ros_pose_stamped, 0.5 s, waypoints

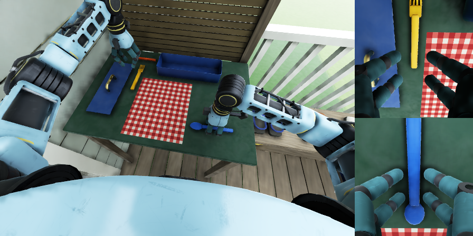R 368 -108 841, 0 0 -100, -100 5 0, 25, tips 19 -21 131, 19 21 131, -19 21 131, -19 -20 131. L 599 274 938, 0 0 -100, -7 -100 0, 31, tips 19 23 131, 19 -24 131, -19 -23 131, -19 23 131. Base. Head 6 61. Camera 119 7 1350, 47 5 -88, 11 -99 0
right_pose: {position: {x: 0.3682, y: -0.1084, z: 0.8413}, orientation: {x: 0.690, y: -0.724, z: -0.001, w: 0.002}}
right_gripper: {position: 0.0253}
right_thumb: {thumb_x: 0.0186, thumb_y: -0.0209, thumb_z: 0.1313}
right_index: {index_x: 0.0186, index_y: 0.0205, index_z: 0.1312}
right_middle: {middle_x: -0.0186, middle_y: 0.0205, middle_z: 0.1312}
right_ring: {ring_x: -0.0186, ring_y: -0.0205, ring_z: 0.1312}
left_pose: {position: {x: 0.5990, y: 0.2737, z: 0.9377}, orientation: {x: -0.999, y: 0.033, z: 0.001, w: 0.001}}
left_gripper: {position: 0.0311}
left_thumb: {thumb_x: 0.0186, thumb_y: 0.0234, thumb_z: 0.1310}
left_index: {index_x: 0.0186, index_y: -0.0238, index_z: 0.1309}
left_middle: {middle_x: -0.0186, middle_y: -0.0233, middle_z: 0.1311}
left_ring: {ring_x: -0.0186, ring_y: 0.0235, ring_z: 0.1309}
base: {forward: 0.0000, left: 0.0000, turn_left: 0.000}
head: {pan: 0.108, tilt: 1.073}

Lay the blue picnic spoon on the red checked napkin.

right_pose: {position: {x: 0.3682, y: -0.1082, z: 0.8317}, orientation: {x: 0.690, y: -0.724, z: -0.001, w: 0.002}}
right_gripper: {position: 0.0254}
right_index: {index_x: 0.0186, index_y: 0.0210, index_z: 0.1313}
right_middle: {middle_x: -0.0186, middle_y: 0.0210, middle_z: 0.1313}
right_ring: {ring_x: -0.0186, ring_y: -0.0210, ring_z: 0.1313}
left_pose: {position: {x: 0.5990, y: 0.2737, z: 0.9376}, orientation: {x: -0.999, y: 0.033, z: 0.001, w: 0.001}}
left_gripper: {position: 0.0310}
left_thumb: {thumb_x: 0.0186, thumb_y: 0.0238, thumb_z: 0.1304}
left_index: {index_x: 0.0186, index_y: -0.0239, index_z: 0.1317}
left_middle: {middle_x: -0.0186, middle_y: -0.0239, middle_z: 0.1317}
left_ring: {ring_x: -0.0186, ring_y: 0.0234, ring_z: 0.1317}
base: {forward: 0.0000, left: 0.0002, turn_left: 0.000}
